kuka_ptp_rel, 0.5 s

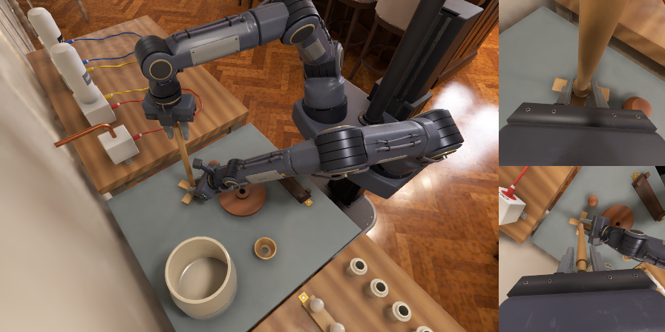R joints -31 54 -58 53 24 88 120, 600 -197 297, -1 1 -100, -75 66 1, 30. L joints -18 79 13 70 -38 3 -6, 599 -197 32, 40 -59 -70, -83 -56 0, 33. Torso joints 510. Base. Camera 754 300 858, -35 -45 -82, -80 60 2

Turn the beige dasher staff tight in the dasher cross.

R: PTP_REL {A1 2.97, A2 -3.58, A3 10.64, A4 0.80, A5 -8.85, A6 -2.11, A7 -54.52}
L: PTP_REL {A1 -0.01, A2 0.06, A3 -0.02, A4 -0.04, A5 0.00, A6 -0.02, A7 0.00}
L: GRIP(0.0)
